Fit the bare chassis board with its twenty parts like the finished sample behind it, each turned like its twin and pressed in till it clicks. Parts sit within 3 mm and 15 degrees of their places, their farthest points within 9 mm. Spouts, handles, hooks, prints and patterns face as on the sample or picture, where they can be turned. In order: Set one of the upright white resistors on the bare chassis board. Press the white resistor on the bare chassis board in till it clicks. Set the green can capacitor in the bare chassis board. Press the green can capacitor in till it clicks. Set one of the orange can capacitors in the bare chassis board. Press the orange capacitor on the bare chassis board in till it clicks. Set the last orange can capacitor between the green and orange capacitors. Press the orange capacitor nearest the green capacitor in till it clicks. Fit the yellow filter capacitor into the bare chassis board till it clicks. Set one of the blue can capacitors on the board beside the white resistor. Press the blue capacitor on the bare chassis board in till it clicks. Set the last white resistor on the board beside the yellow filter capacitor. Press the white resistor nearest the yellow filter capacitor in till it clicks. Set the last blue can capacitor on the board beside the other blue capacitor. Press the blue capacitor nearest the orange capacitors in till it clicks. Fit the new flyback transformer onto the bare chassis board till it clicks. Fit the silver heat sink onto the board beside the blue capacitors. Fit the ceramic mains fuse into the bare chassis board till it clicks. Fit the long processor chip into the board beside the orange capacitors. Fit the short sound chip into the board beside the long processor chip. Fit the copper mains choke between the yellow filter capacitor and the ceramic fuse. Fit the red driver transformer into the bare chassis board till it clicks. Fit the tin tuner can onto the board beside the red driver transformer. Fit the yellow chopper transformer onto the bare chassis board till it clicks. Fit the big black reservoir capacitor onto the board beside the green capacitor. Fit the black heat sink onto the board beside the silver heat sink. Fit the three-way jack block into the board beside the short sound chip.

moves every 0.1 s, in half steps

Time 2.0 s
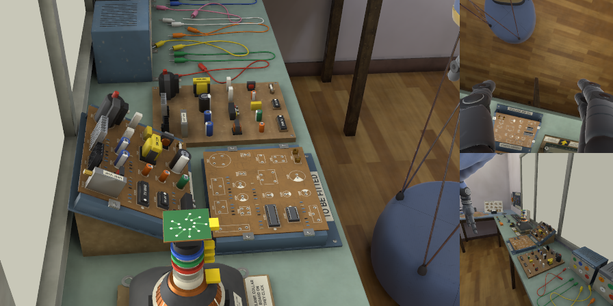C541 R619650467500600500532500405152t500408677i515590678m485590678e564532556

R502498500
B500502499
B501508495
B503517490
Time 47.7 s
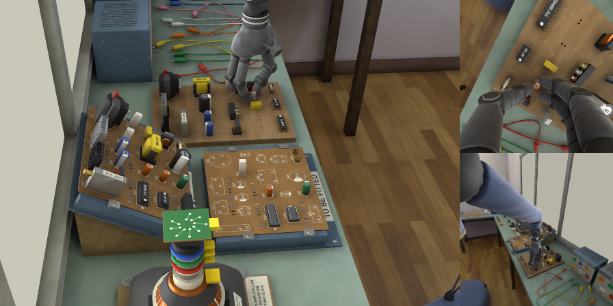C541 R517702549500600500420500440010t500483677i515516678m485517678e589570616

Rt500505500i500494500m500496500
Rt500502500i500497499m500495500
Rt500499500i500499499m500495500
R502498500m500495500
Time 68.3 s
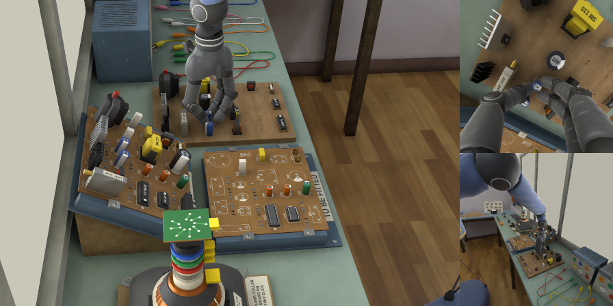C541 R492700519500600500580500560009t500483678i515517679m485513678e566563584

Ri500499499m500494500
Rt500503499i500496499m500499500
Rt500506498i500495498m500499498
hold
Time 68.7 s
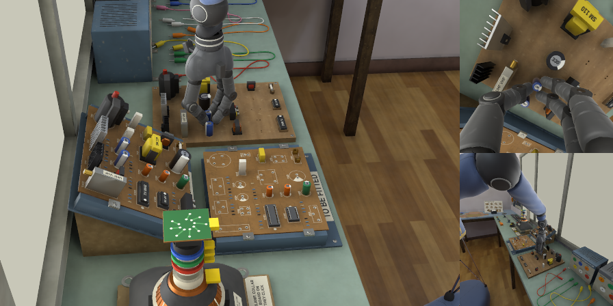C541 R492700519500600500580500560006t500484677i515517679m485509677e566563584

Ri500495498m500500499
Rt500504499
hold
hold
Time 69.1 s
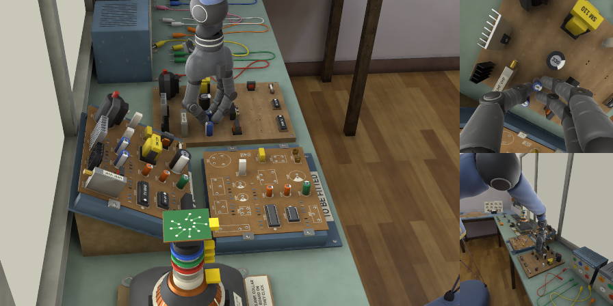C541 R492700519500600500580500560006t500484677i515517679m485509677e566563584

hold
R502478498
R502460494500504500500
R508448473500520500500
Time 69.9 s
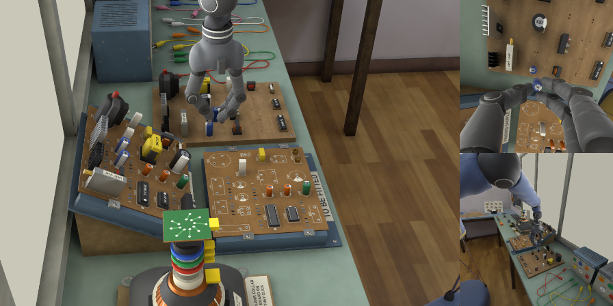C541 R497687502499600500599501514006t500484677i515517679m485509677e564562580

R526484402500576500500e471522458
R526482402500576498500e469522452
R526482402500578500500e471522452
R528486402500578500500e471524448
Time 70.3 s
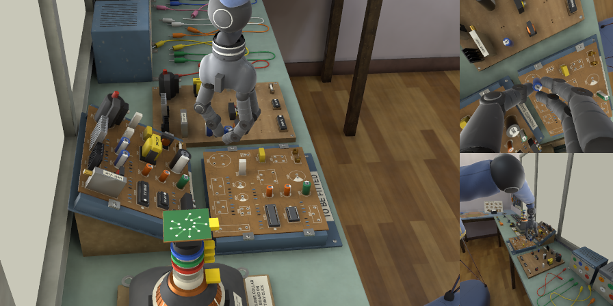C541 R503684480499600500590501456006t500484677i515517679m485509677e558566570

R528488402500576500500e471524442
R523502411500572500500e474506435
R520526429500564500500e480490437
R513538453498544500500e486504459
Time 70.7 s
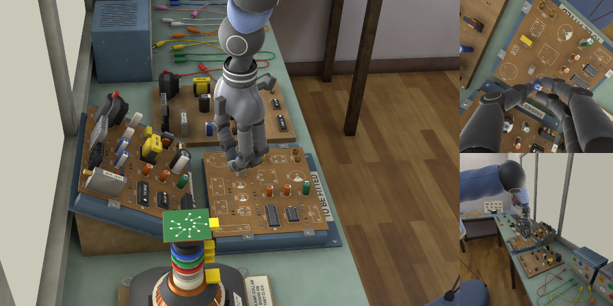C541 R507686464500600501560501420006t500484677i515517679m485509677e553566556

R509540479498522500500e489526483
R504528496e494524498
hold
R502498498500500500500
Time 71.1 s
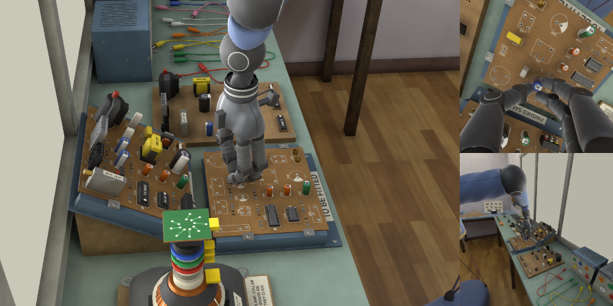C541 R508692462500600500552500415006t500484677i515517679m485509677e552569554

hold
hold
R500500498
R502502500
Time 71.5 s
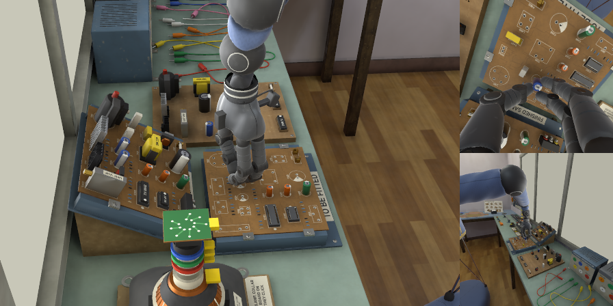C541 R508692461500600500552500415006t500484677i515517679m485509677e551569554

R502504500
R502506500
R502506498
R502504498
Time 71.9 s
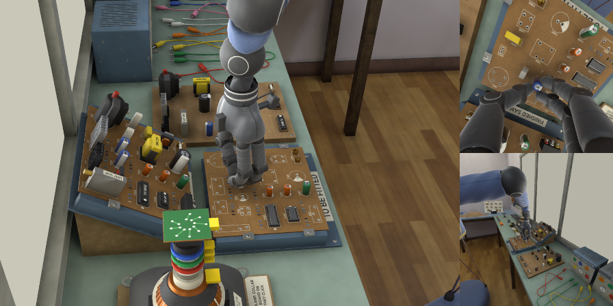C541 R508694462500600500552500415006t500484677i515517679m485509677e551570554

hold
hold
Rt500503499
R502498498t500502499i500497499
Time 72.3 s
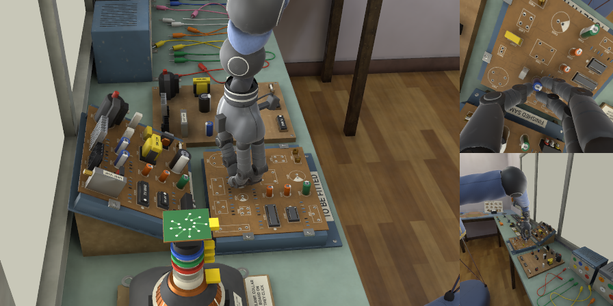C541 R508694462500600500552500415006t500484677i515517679m485509677e551571554

R502500498t500499500i500501500
Rt500498500i500502500m500502500
Rt500497500i500503500m500504500
Rt500496500i500504500m500505500
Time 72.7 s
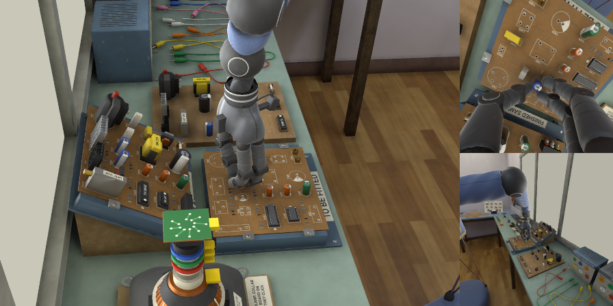C541 R508694462500600500552500415011t500481677i515519679m485512677e551571554

Rt500493500i500506500m500510501
Rt500495500i500503500m500509501
Ri500501499m500507501
hold
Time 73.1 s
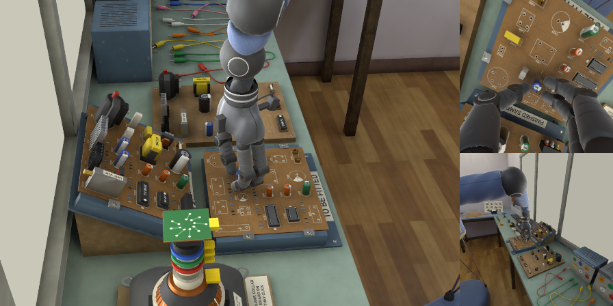C541 R508694462500600500552500415023t500476677i515523678m485521678e551571554

Rm500502500
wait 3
R502496498
R502490498
R502484498
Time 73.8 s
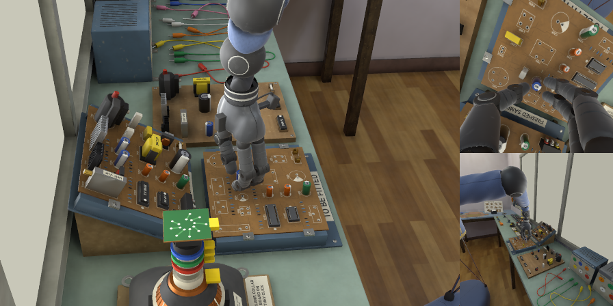C541 R508693462500600500552500415024t500476677i515523678m485522678e551570554

R500478498
R498474500
R492478506
R487484511
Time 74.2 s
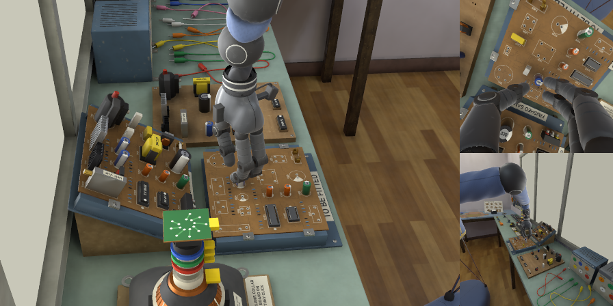C541 R507689463500600500552500415024t500476677i515523678m485522678e552568555

R487492511
R489498511
R492504506
R498506500
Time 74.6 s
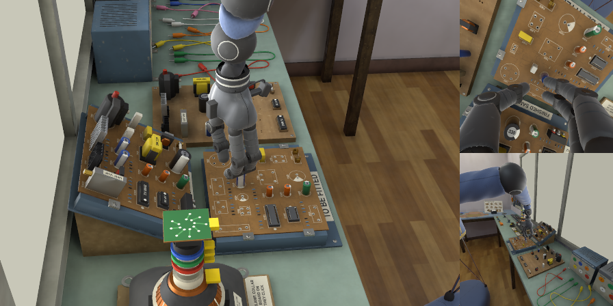C541 R504689465500600500552500415024t500476677i515523678m485522678e552568556

R504508496
R504514494
R504518496
R504522498
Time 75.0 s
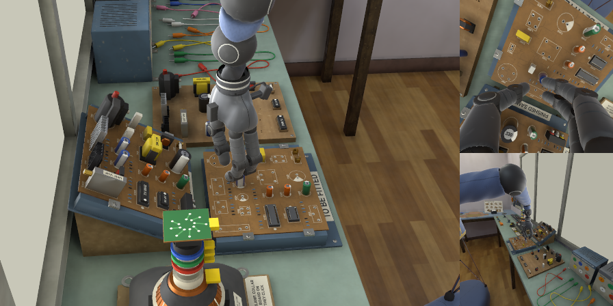C541 R505690464501600500552499415022t500476677i515518675m485522678e552569555

R502522498i500505504
R502522500i500507505
R502522500i500510507
Ri500512508
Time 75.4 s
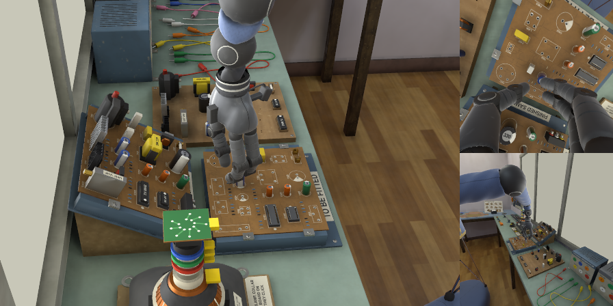C541 R505691464501600500552499415020t500476677i515515673m485522678e552570555

Ri500514509
Ri500516509
Ri500517509
Ri500517509
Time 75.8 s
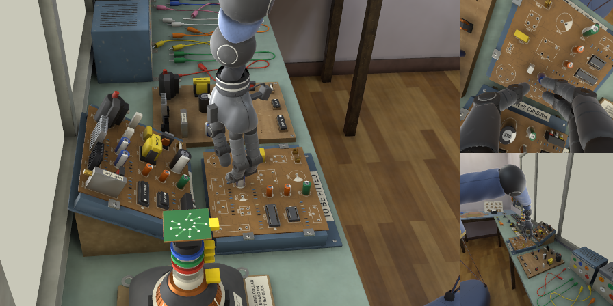C541 R505690464502600499552499415022t500476677i515518675m485522678e552570555

R500514502i500518509
R500498502i500519509e502492500
R502488506e506482506
R505478512i500518505e509484516
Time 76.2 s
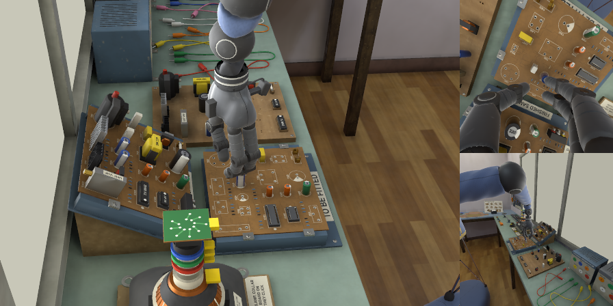C541 R504688466501600500552499415028t500476677i515530683m485522678e553567556

R506478536500494502500e514488535
R502484568500488502500i500495497e521490555
R499494594500484502500i500487495e528492568
R498502606500482500500i500488495e535496580
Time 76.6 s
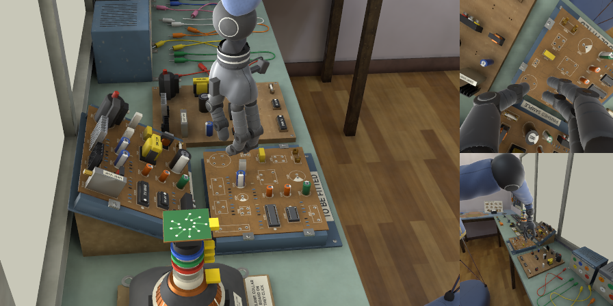C541 R505686479500600500559500419028t500476677i515530681m485522678e558564567

R499504612500480500500i500493497e537498578
R499504612502478500500e538498576
R499504614502478500500e540498572
R499504612500480500500e542500570
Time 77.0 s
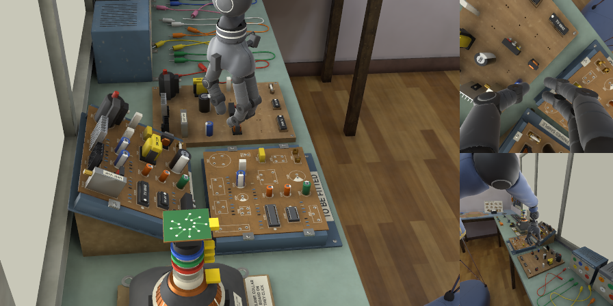C541 R504687508500600500573500431024t500476677i515523678m485522678e567563585

R499504612500480500500e544500568
R499504614502478500500e544500564
R499502612502478500500e544502560
R499502612502480500500e543502556
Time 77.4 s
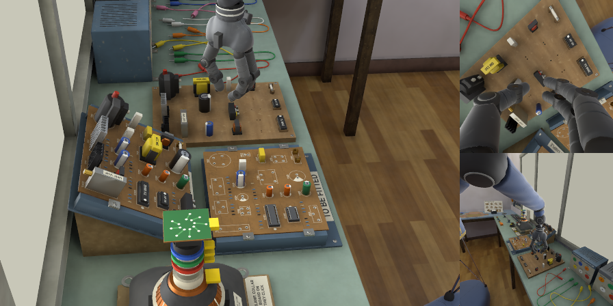C541 R503689534500600500583500444024t500476677i515523678m485522678e577562600

R500504604500480500500e541504550
R499506592500482500500e534504540
R500510570502488500500
R499516546
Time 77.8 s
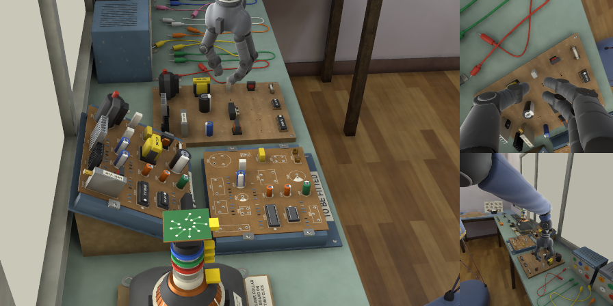C541 R502691553500600499589499454024t500476677i515523678m485522678e585562609

R501514522502498502500
R502504506
hold
hold
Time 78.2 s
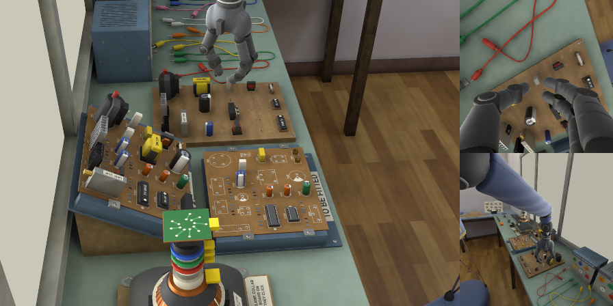C541 R502693555500600500589500454024t500476677i515523678m485522678e586563611

R500498498t500502499i500499500
R500506498500504500500t500503499m500499500
R502514500500506500500t500504499i500498500m500498500
R502520500500506500500t500501500i500499500m500499500
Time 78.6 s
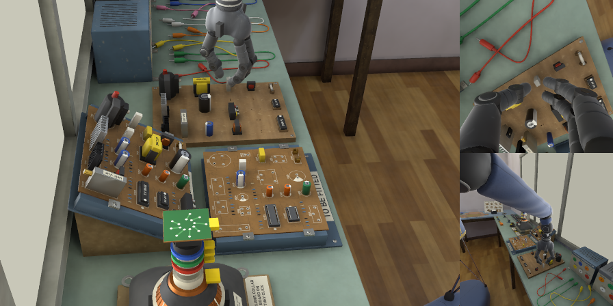C541 R502695555500600500588500452020t500479676i515522678m485521678e586565611

R502522498t500502499i500498499m500498499
R502518498t500501500i500499500m500499500
R502510498t500502500i500498500m500499500
Rm500499500
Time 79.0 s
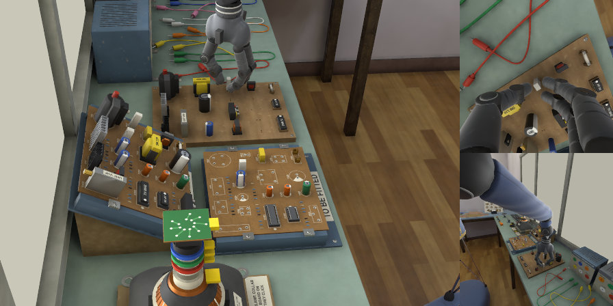C541 R502699555500600500587500451017t500480676i515520678m485520678e585568611

Rt500499500i500499500m500499500
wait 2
Rt500504500i500496500m500496500
hold
Ri500496500m500496500
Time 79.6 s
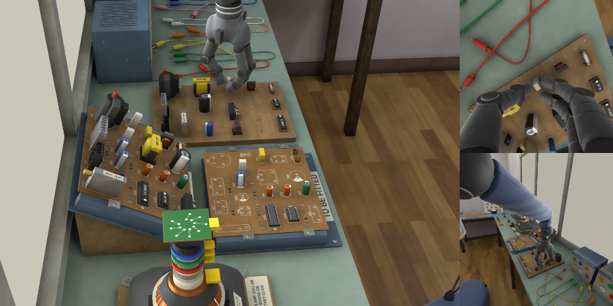C541 R502699555500600500587500451012t500482676i515517678m485517678e585568611

Rt500504500i500496500m500496500
Ri500496500m500496500
Rt500504500i500496500m500496500
Rt500504500i500495500m500496500
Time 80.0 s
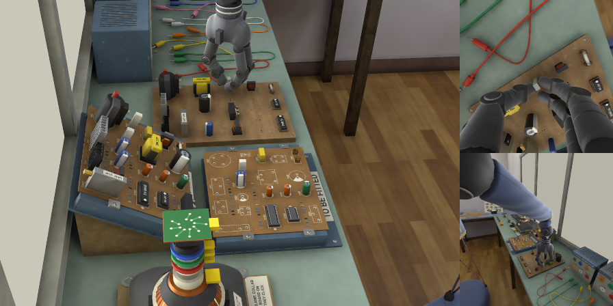C541 R502699555500600500587500451004t500486676i515513678m485512678e585568611

Rt500499500i500501500m500496500
Rt500498500m500496500
Rt500502499i500497499m500501500
Rt500504499i500495499m500500499
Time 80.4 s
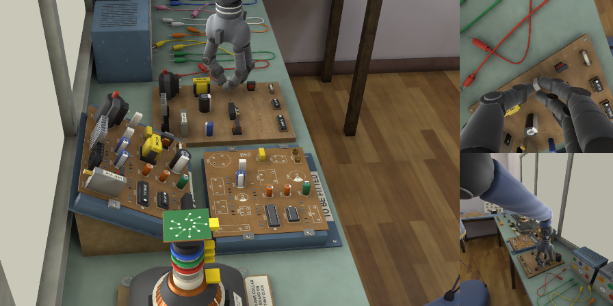C541 R502699555500600500587500451003t500485676i515513678m485509678e585568611

hold
hold
hold
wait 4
R502480498
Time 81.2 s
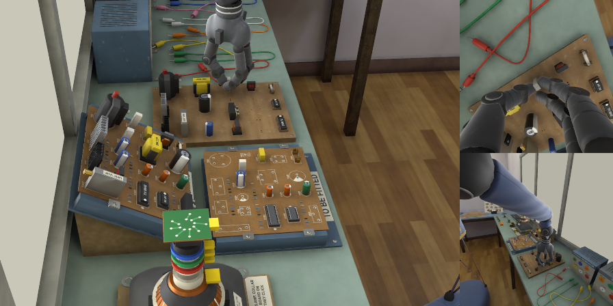C541 R502699555500600500587500451001t500487676i515512678m485509677e585568611

R502460494500504500500
R504450472500518500500e497478490
R509450445502536500500
R511466417502554500500
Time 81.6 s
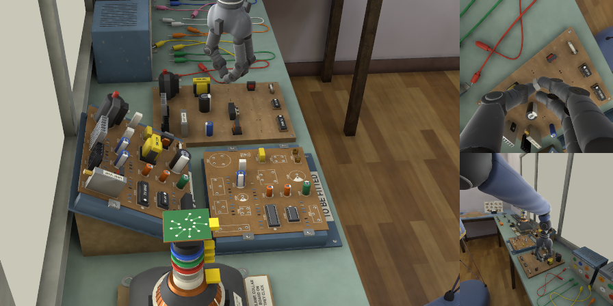C541 R503690549499600500579500439001t500487676i515512678m485509677e585563609

R512484399500566500500
R514494393500570498500e458520458
R514496393500572498500e457516454
R516494391500572500500e457520454
